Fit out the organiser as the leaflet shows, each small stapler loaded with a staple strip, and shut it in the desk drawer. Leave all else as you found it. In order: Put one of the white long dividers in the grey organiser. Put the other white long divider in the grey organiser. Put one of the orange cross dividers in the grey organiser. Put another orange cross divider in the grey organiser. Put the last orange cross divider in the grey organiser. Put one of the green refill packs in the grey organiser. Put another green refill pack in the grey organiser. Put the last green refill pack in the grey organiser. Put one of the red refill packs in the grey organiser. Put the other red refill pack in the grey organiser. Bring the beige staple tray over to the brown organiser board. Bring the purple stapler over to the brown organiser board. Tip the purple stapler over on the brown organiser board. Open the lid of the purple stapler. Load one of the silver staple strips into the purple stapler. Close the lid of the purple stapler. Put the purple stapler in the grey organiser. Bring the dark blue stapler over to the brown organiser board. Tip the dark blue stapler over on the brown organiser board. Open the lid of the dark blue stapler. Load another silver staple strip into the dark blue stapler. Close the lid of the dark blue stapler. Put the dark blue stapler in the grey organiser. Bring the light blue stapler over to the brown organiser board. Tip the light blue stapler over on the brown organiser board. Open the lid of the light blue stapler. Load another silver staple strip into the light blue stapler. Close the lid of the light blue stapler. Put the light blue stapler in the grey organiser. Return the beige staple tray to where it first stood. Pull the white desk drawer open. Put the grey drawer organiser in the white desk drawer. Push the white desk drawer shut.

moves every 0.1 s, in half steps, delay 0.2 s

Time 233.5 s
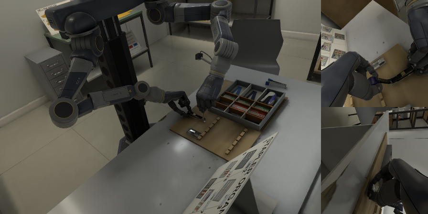C537 R505654437556570456565495576007t513532625i515562625m506545563r490543556l478542551e397603396 L525638419501600500569499573007t516469624i516439626m506455563r490458556l478458551e555576511

L516532484490500490500
L510532490490500490500
L506526494492500492500
L504518498496500496500
L502510500498500498500
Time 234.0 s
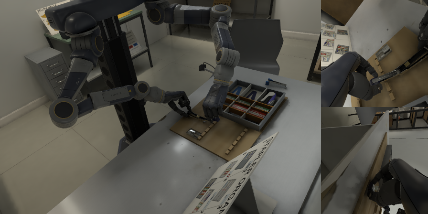C537 R505654437556570456565495576007t513532625i515562625m506545563r490543556l478542551e397603396 L530647414511599490569500573007t515469624i516439626m506455563r490458556l478458551e554581511

hold
hold
hold
Rt502505499i501495499 Lt500495499i500505499
Rt501500500i500499500 Lt501500500i500501500
Rt500498500i500501500 Lt500501500i500499500
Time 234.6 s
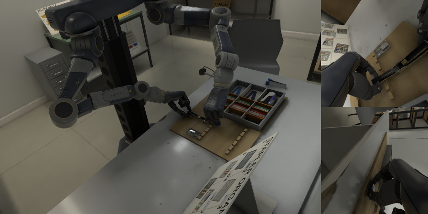C537 R505654437556570456565495576007t513532625i515562625m506545563r490543556l478542551e397603396 L531649413512599489569500573007t515469624i516439626m506455563r490458556l478458551e554582511

Rt500497500i500502500 Lt500503500i500497500
Rt501496500i500503500 Lt500503500i500496500
R500500500t501493500i500505500m500500502r500499502l500499501 Lt500505500i500494500m500500502r500501502l500501501
Rt502493500i500506499m500497504r500498506l500500503 Lt500502500m500503504r500503503l501502505
Rt503494500m500499504r500499504l501498505 Li499497500m500502508r500501506l500501504
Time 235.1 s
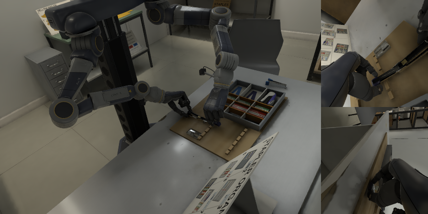C537 R505654437556570456565495576011t513529624i515565626m506545563r490543556l478542551e397603396 L531649413513599489569500573013t515473625i516435626m506455563r490458556l478458551e554582511

Ri499500500m500499507r500497504l500499503 Lm500501507r500500504l501502504
Rt504496501m500500506r500498504l501498503 Lm500500503r500501503l500501504
Rt504497501i500498500m500500505l501499503 Lm500500502r500500502l500501504
Lm500500502r500500502l500500502
Rt504497501r500501502l500500502 Lr500500502l501500502
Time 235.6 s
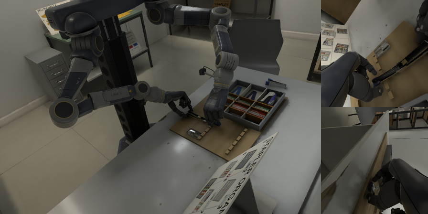C537 R505654437556570456565495576016t513525624i515569626m506543572r490540564l478539557e397603396 L531649413513599489569500573016t515475625i515431626m506458571r490460563l478461557e554582511

Rt505497501 Lm500499502r500500502
R486488510m500500501 L498482506e504482504
R464464528 L496450514500498500500
R460452528504508500500t500505500i500496500 L502442538502494504500
R474460506514524502500t497506499 L517466574506486508500
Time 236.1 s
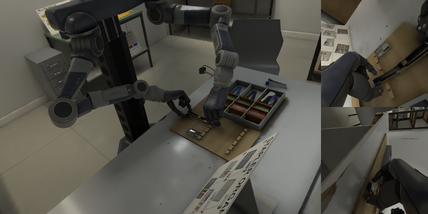C537 R501650440556570456565495576018t518523625i515569625m506543574r490540566l478539559e394602396 L530644414513599489568500573016t515475625i515431626m507457574r491460565l479461560e555577512

R496474482522540504500t497506499i500496500 L527488594508480510500e521484584
R512486462528552504500t498505500i500496500 L531496598508478512500e517480594
R515494450532558504500i500496500 L529496598508478512500e509488592
R515494448534558504500t500503500i500496500e518558538 L527496598508480512500e503492594
R517492448532558502500t500505500i500495500e530556536 L521494574506484510500
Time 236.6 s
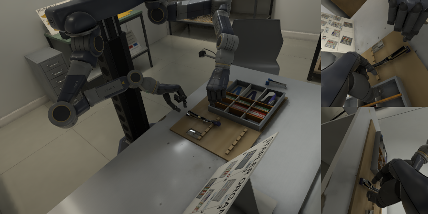C537 R499645433536582455589484543007t515531624i515562625m506543574r490541566l478539559e391613405 L537640439505600497554500584016t515475625i515431626m507457574r491460565l479461560e560572536

R515494446532558504500t500505500i500495500 L508498536
R515492444532558504500t500505500i500496500
R515496444532558504500t501504499i501496499m500500499r500500499
R515496444532558504500t500501500i500499500m500501500r500499500
R515494446532560502500e560508501
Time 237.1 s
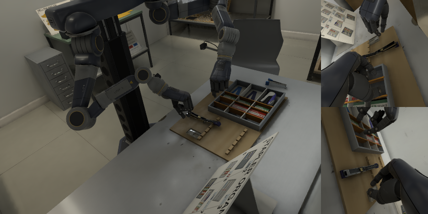C537 R503643418511595472597483483000t515538624i516556625m506543574r490541566l478539559e402626414 L539639449500600499548500588016t515475625i515431626m507457574r491460565l479461560e560571546

R513494446532560502500m500500501e558494489
R513496446532558504500
R509504458524544504500r500501500
R504514478510522502500
R500524492
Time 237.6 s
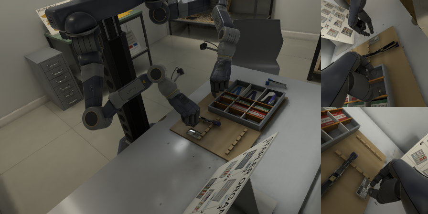C537 R507644405499600499574500433000t515537625i516556626m506544575r490540566l478539560e417626413 L539639449500600500548500588016t515475625i515431626m507457574r491460565l479461560e560571545

R498528500
R498522500
R498512500500500498500
R500502500 L500500500
hold
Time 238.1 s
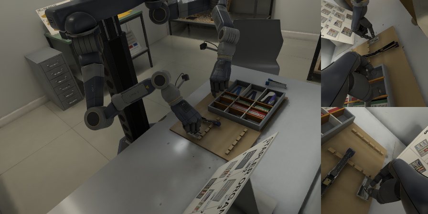C537 R507650404500600500572500431000t515537625i516556626m506544575r490540566l478539560e415628416 L539639449500600500548500588016t515475625i515431626m507457574r491460565l479461560e560571545

hold
R496504500
R496508498
R496510500
R498510500t500496500i499504500
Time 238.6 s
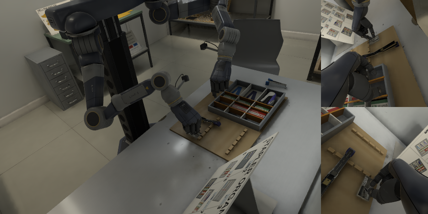C537 R507651404500600500572500431000t515537625i516556626m506544575r490540566l478539560e415629416 L539639449500600500548500588016t515475625i515431626m507457574r491460565l479461560e560571545

R498506500i499505500
Rt500496500
hold
Rt500495500i499505500
R500494500t500494500i499506500
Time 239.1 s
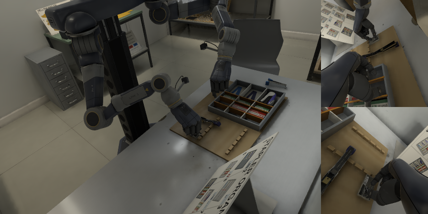C537 R507652404500600500572500431003t515534624i516560625m506544575r490540566l478539560e414630417 L539639449500600500548500588016t515475625i515431626m507457574r491460565l479461560e560571545

R502490498498500498500
R504490496490500490500t500499500i500501500
R504492494480500480500t500501500i500499500e472516522
R504494494476500476500
R504496496478500476500t500501500
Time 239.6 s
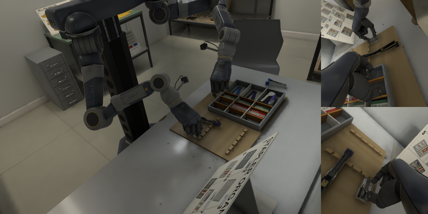C537 R508650402507599492572489431010t515529624i515564625m506544575r490540566l478539560e412631419 L540639448500600500548500588016t515475625i515431626m507457574r491460565l479461560e560571545

R504498500488500486500
R500498500496500496500
hold
hold
R498504502
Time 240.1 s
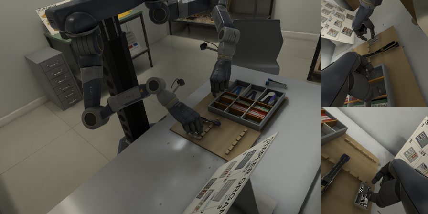C537 R509650401518597482570475433009t515530624i515564625m506544575r490540566l478539560e407634425 L540639449500600500548500588016t515475625i515431626m507457574r491460565l479461560e560571545

R498508502
R498508500
R500508500
hold
R500502498
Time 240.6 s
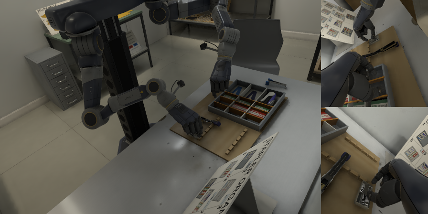C537 R509651401518597482570474433008t515531624i515564625m506544575r490540566l478539560e407635426 L539639449500600500548500588016t515475625i515431626m507457574r491460565l479461560e560571545

R502502496
hold
R502504498
hold
hold
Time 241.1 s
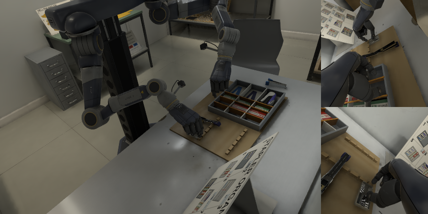C537 R510651401518597482570475433010t514529624i515564625m506544575r490540566l478539560e407635425 L539639449500600500548500588016t515475625i515431626m507457574r491460565l479461560e560571545

R500500498t501502500
R500496498
R500492498
R500488500t501504500
R500484498
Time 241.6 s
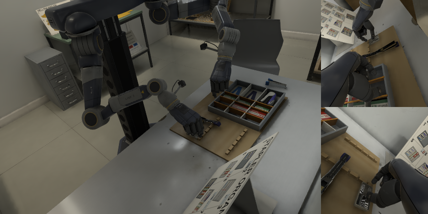C537 R510650400518597482570475433011t515528625i515564625m506544575r490540566l478539560e408634425 L540639448500600500548500588016t515475625i515431626m507457574r491460565l479461560e560571545

R502486496t501505499
R504488496t501505499
R506490494t501505499
R508492492t501505499
R508496490
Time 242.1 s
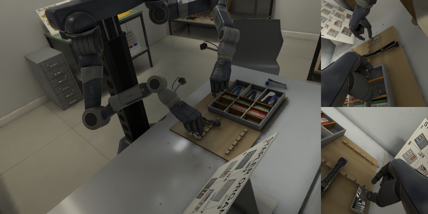C537 R511647399518597482570475433009t515529625i515564625m506544575r490540566l478539560e410633422 L539639449500600500548500588016t515475625i515431626m507457574r491460565l479461560e560571545

R508500490
R508498492
R504492496t500498500e504490488
R500488500t499499500e504490486
R494494504510500508500t499501500i500497500m500500498r500500499l501500499
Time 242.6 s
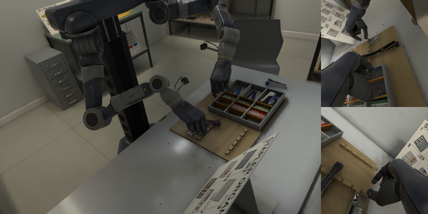C537 R514645397518597482570475433005t516534624i515564625m506544575r490540566l478539560e412631419 L540639448500600500548500588016t515475625i515431626m507457574r491460565l479461560e560571545

R490502506520500518500t499499500i500498500m500500499r500499500l501500500
R490506504522500524500t500501500i501497499m500500499r500500499l500500499
R490508506522498522500t500498500i500499500m500500501r500500501l500500501
R492504506514498514500
R496500502
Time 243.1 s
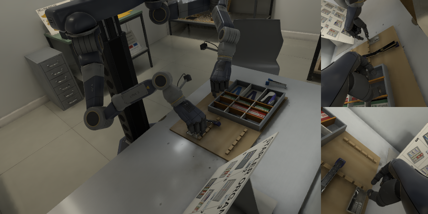C537 R511646399503600498573497431003t515534624i516561625m507543574r490540566l479539559e417626412 L540639448500600500548500588016t515475625i515431626m507457574r491460565l479461560e560571545

hold
Rr500500499
hold
R500506500
R500514502
R498516502500502500500
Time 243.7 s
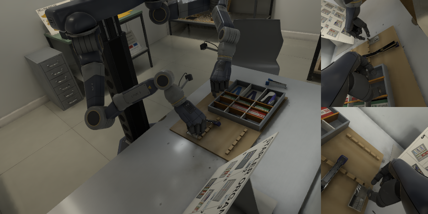C537 R511647399500600500573500432005t515532624i515561625m507543574r490540566l479539560e418625412 L539639449500600500548500588016t515475625i515431626m507457574r491460565l479461560e560571545

R498514502
R498510502
hold
hold
Rt500503500i501496500
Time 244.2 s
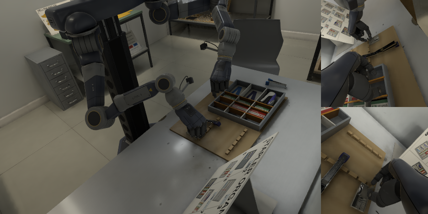C537 R511650399500600500572500431005t515532624i515561625m507543574r490540566l479539560e417627414 L539639449500600500548500588016t515475625i515431626m507457574r491460565l479461560e560571545

Ri501495500
Rt500503500i501495500
Rt500503500i500495500
Rt500503501i500495500
Rt500503501i501495500
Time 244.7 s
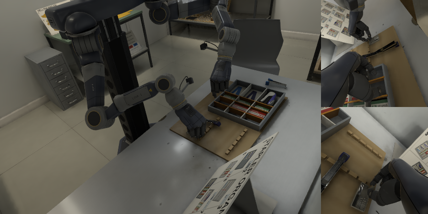C537 R511650399500600500572500431000t515536624i516555626m507543574r490540566l479539560e417627414 L539639449500600500548500588016t515475625i515431626m507457574r491460565l479461560e560571545

Rt500501500i501497499
Rt500504498i501495498m500500498r500500499l500500498
Rt501505498i500497499m500500497r500500497
Ri500499499m500500497l501500497
Rm500500497r500500497
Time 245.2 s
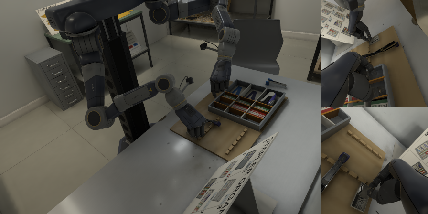C537 R511650399500600500572500431000t515535625i517550625m507544573r490540565l479539558e418627414 L539639448500600500548500588016t515475625i515431626m507457574r491460565l479461560e560571545

Rm500500497r500501498l500501498
hold
R498496502t501509497i500498499r500501499l500501499
R498486502t502512496i501496498m500500497r500501498l500501498
R498476502500500498500r500500497
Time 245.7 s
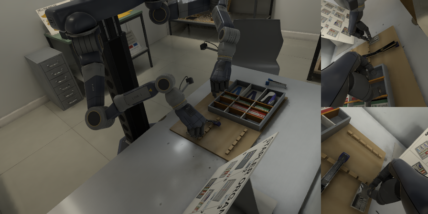C537 R511650399500600500572500431000t515535625i517550625m507544569r490541561l479540556e418627414 L539639448500600500548500588016t515475625i515431626m507457574r491460565l479461560e560571545

R498468510498496496500i501495498m500500497r500500497l500501498e500490488
R498468520496490492500t501510497m500500497r500501497l500501498
R496480538494482486500m500501498l500501498
R497492556492476480500
R497498562492472478500t502510497m500501499r499501499l500500499
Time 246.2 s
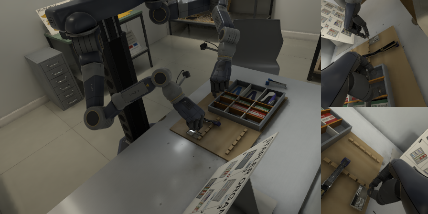C537 R511643404507600497577493437000t515536624i517550625m507544564r490542557l478542552e415627414 L540639448500600500548500588016t515475625i515431626m507457574r491460565l479461560e560571545

R497500562492470478500
R497500562492472476500e449528553
R497500562492472476500e449520553
R497498562492470478500e449512545
R497500558492472478500e452502527
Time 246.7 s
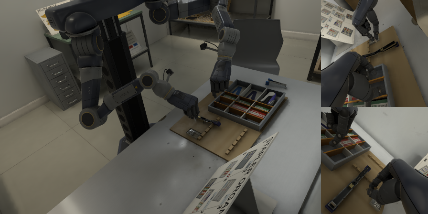C537 R511643421530595494587470461000t515535624i517550625m507545563r490543556l478542551e402635428 L539639449500600500548500588016t515475625i515431626m507457574r491460565l479461560e560571545

R496508538494482484500e462496510
R498514518498492494500
R498510508500496498500
hold
hold
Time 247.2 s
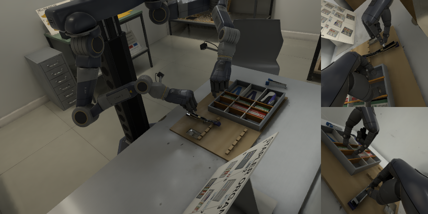C537 R512645430542591495588458476000t515535624i517550625m507545563r490543556l478542551e393635432 L539639448500600500548500588016t515475625i515431626m507457574r491460565l479461560e560571545

hold
R496502500510508496500
R494504500516516492500
R496504502510516494500t502511496i500496498
R498502506502512498500
